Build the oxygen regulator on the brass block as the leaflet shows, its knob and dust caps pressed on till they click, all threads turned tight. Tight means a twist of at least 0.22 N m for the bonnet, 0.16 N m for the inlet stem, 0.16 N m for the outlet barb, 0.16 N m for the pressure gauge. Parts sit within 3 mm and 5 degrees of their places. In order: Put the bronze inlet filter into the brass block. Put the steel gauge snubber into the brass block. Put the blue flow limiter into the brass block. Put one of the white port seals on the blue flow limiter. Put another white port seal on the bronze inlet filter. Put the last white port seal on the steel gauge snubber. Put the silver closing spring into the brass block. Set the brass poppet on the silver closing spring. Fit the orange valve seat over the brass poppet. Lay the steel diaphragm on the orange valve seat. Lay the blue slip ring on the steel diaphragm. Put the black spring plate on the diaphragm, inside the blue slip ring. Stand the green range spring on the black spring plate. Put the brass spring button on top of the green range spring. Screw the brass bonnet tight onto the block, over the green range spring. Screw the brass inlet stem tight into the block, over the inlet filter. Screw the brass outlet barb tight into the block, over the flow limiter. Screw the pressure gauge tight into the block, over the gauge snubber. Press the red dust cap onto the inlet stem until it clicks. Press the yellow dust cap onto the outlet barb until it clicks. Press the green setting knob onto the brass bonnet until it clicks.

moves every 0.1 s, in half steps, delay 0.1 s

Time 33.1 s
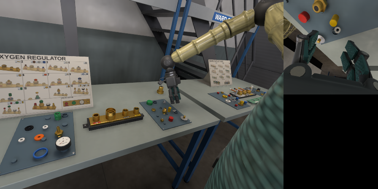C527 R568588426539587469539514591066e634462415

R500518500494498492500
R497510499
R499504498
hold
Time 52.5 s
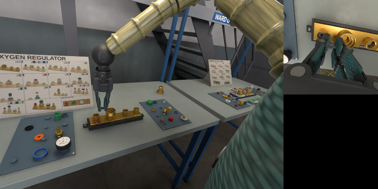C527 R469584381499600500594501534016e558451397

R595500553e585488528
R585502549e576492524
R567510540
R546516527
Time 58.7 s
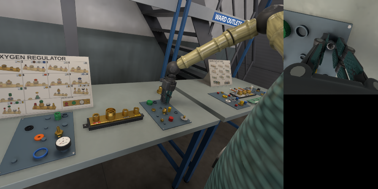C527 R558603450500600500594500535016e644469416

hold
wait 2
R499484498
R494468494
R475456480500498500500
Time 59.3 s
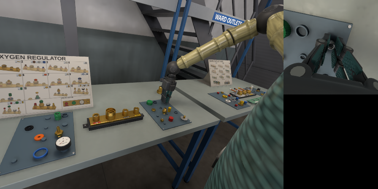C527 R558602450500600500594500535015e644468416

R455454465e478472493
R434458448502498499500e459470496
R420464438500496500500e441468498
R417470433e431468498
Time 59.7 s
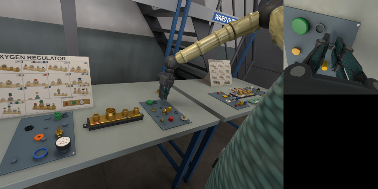C527 R549593444500600500593500536015e640462414

R417476433e428472497
R415480434500498500500e426476496
R414482432500496500500e420478495
R414484432498496501500e419480494
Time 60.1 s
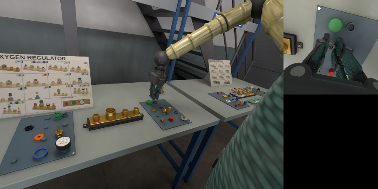C527 R531588430500600501592500538015e624455413

R414486432498496501500e420482491
R414486432e419486489
R414488432498498501500e417488487
R414490432498496501500e416490486
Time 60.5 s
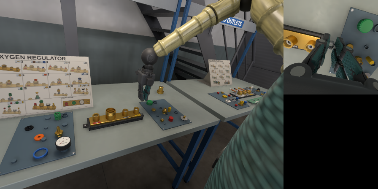C527 R513585415500600500591499540015e605451411

R415490434e417492483
R414490432500498500500e417494480
R417494433500496500500e419498479
R423496438e425500478
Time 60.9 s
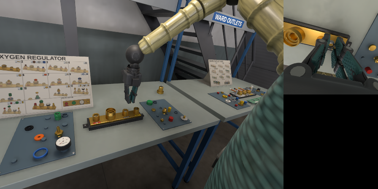C527 R494583401501600500591499542015e587449407

R430496445499498503500e435500478
R443498454e446502483
R455500465498498501500
R470504477
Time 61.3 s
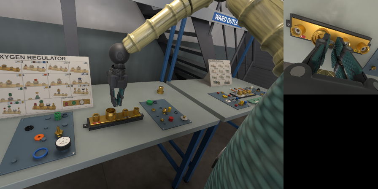C527 R479582389500600500590500544015e572449403

R484506487
R494506494
R499506498
hold
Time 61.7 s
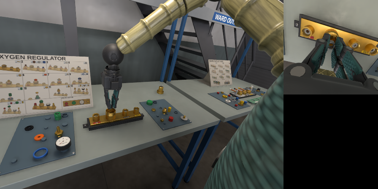C527 R475583386500600500589500545015e567450401

hold
hold
R500512500
R500522500
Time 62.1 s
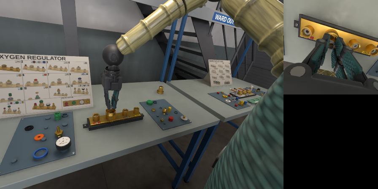C527 R475584386500600500589500545015e566450401

R499524498
R499518498e492510503
R502510499e497508502
R502506499e498504501
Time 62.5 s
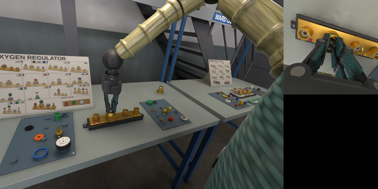C527 R475589385500600500589500545015e564452402

Re498502501
hold
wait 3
R498500501
hold
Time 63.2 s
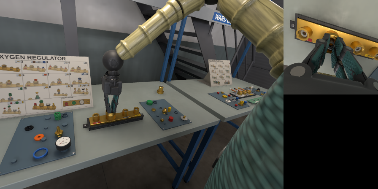C527 R475589385500600500589500545015e564453402

hold
hold
R502498499500500500517
hold
R500500500
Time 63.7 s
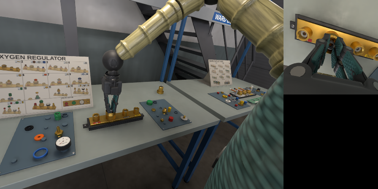C527 R475589386500600500589500545016e564453402

hold
R503492501500496500500
R510480501501492502500
R530472502503478501500e542488508
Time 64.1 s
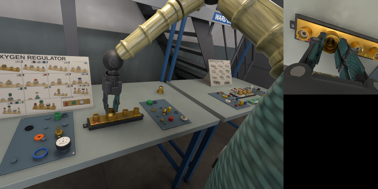C527 R475589386500600500589500546032e565453402

R558476505503456501500
R581484506502440503503
R592490509507432507500e601490526
R594494508512430514508e612492524
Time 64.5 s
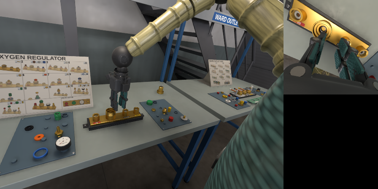C527 R486584387498600501572500569033e578450405

R594498505512430521500e628498523
R591500507509432525504e634498514
R587502508508438526500
R581502506505442526500
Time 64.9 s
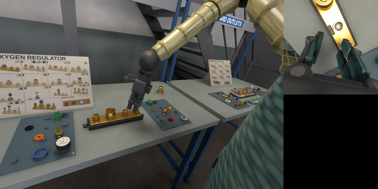C527 R504583388485599505534500594043e604449410

R574502506502448525500
R569504510499452524500
R564504510497454521500e653582507
R558506512496456519500
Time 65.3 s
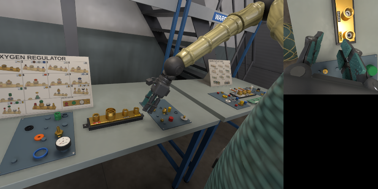C527 R523584390464593496488500599045e637458412

R555508511495458518500
R554508510493460519500
R554512510492458517500
R555516511489458517500
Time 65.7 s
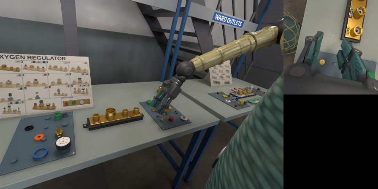C527 R535586392455587479458500591045e668480411

R540518510490470514500
R518522505492486510500
R503520501498494504500e499510503
R497514499e493498504
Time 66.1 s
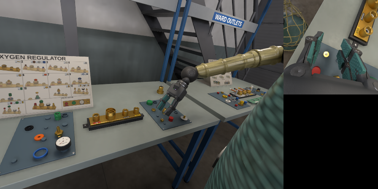C527 R544590394452579463439500579045e682497408

R497504499500500500500e497496502
hold
R500500500
hold
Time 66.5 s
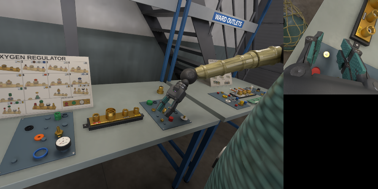C527 R544592394452579462438500579045e681497408

hold
hold
R501510497500500500470
R501522497
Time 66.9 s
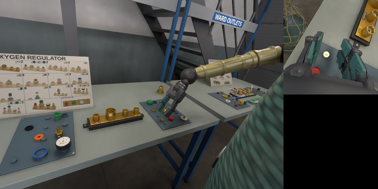C527 R544592394452579462438500579045e681497408

R499530498
R498530501
R498524501
R499518498
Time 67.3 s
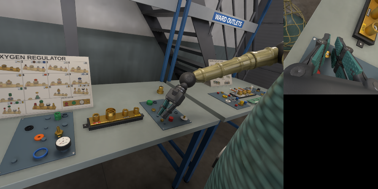C527 R544597394452579462438500579015e679498410

R499510498
R499504498501500502486
hold
hold
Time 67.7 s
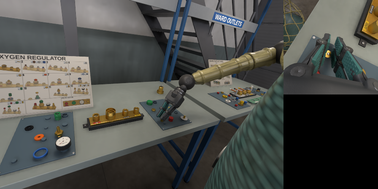C527 R544600394452579462438500579010e678498411

hold
hold
hold
R499486498
R494468499
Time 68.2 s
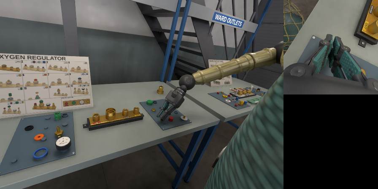C527 R544600394451579462438500579005e678498410

R472452494
R445446489
R417448487
R402456486499502498500e401446535
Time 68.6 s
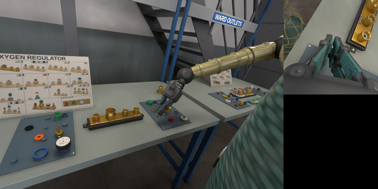C527 R536590392452579462438500579005e674493412

R395464483e391450534
R392470482e386458530
R391474483e385466526
R390478482
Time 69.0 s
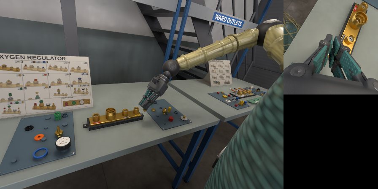C527 R513582389452579462439501579005e650481419

R391480483499502503500
R391484483
R398490483501502502500
R407496487
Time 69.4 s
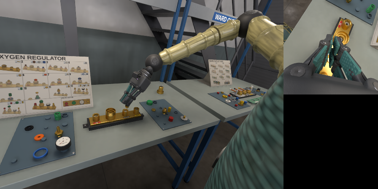C527 R493579386452579462439500579005e625476422

R423502489
R442508493e442508503
R463512495e463512503
R482514498498502501500
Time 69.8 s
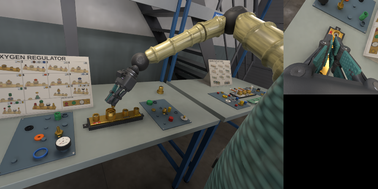C527 R475580384452579463439500579005e607474423

R493514500
R498510501500502500500
hold
hold
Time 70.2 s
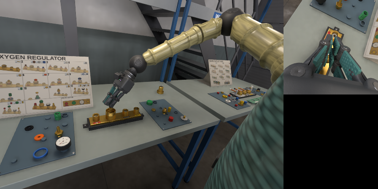C527 R473582384451579463440500580005e604476423

hold
R499510498
R499522498
R499528498
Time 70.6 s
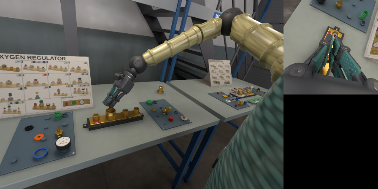C527 R473584384451579463440500580005e603476423

R500528500
R500522500
R500516500
R500508500
